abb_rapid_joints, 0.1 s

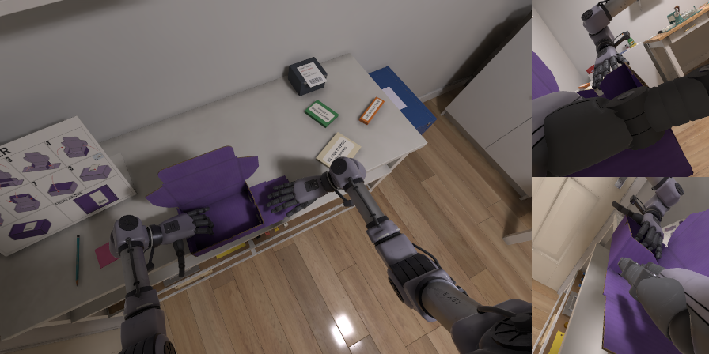R joints 6 18 81 69 -81 -86, 426 -240 817, 5 25 -97, 20 95 25, 29, tips 56 104 74, 30 143 97, 5 153 102, -20 145 98, -44 120 88. L joints 22 0 60 59 -89 -91, 463 88 823, -10 -37 -93, -4 93 -36, 71, tips 120 3 40, 24 -81 126, 5 -84 123, -14 -83 121, -42 -113 95. Torso joints 651. Base. Camera 215 -25 1662, 38 -18 -91, -42 -91 0
T_ROB_R: MoveAbsJ [6.4,17.6,80.6,69.0,-81.2,-86.3], vmax, fine, tool0;
T_ROB_R: g_MoveTo 28.9;
T_ROB_R: Set_thumb [55.6,104.1,74.0];
T_ROB_R: Set_index [30.3,142.8,96.7];
T_ROB_R: Set_middle [5.0,153.1,102.2];
T_ROB_R: Set_ring [-20.1,144.5,97.8];
T_ROB_R: Set_little [-43.8,120.1,88.1];
T_ROB_L: MoveAbsJ [22.1,0.1,60.5,58.5,-89.4,-90.8], vmax, fine, tool0;
T_ROB_L: g_MoveTo 70.8;
T_ROB_L: Set_thumb [119.9,3.5,40.0];
T_ROB_L: Set_index [23.5,-80.6,125.6];
T_ROB_L: Set_middle [5.0,-84.0,122.9];
T_ROB_L: Set_ring [-14.0,-83.1,120.9];
T_ROB_L: Set_little [-42.3,-113.5,94.9];
Set_torso [651.0];
Set_base [0.0,0.0,0.0];

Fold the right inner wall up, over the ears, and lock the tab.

T_ROB_R: MoveAbsJ [-3.8,21.9,90.7,72.6,-71.8,-79.4], vmax, fine, tool0;
T_ROB_R: g_MoveTo 29.4;
T_ROB_R: Set_thumb [56.4,103.6,74.3];
T_ROB_R: Set_index [30.4,142.8,96.6];
T_ROB_R: Set_ring [-20.3,144.6,97.6];
T_ROB_R: Set_little [-44.4,122.8,84.6];
T_ROB_L: MoveAbsJ [22.2,-0.4,59.5,57.0,-88.9,-90.3], vmax, fine, tool0;
T_ROB_L: g_MoveTo 69.7;
T_ROB_L: Set_thumb [120.1,3.6,40.2];
T_ROB_L: Set_index [23.9,-79.6,125.6];
T_ROB_L: Set_middle [5.0,-82.5,124.0];
T_ROB_L: Set_ring [-14.2,-80.3,122.0];
T_ROB_L: Set_little [-42.1,-114.6,93.6];
Set_base [-0.1,0.0,0.0];
